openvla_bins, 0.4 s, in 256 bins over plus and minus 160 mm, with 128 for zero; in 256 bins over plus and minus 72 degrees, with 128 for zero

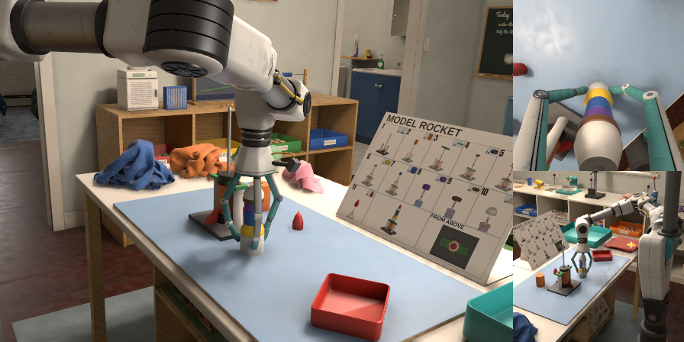R -9 142 1027, -4 96 27, -77 15 -62, 44, tips 0 -29 198, 24 14 199, -25 14 199. Camera 456, 4 -96 -27

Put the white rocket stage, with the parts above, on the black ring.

130 79 115 129 114 124 43 128 128 128 128 128 128 128 128 128
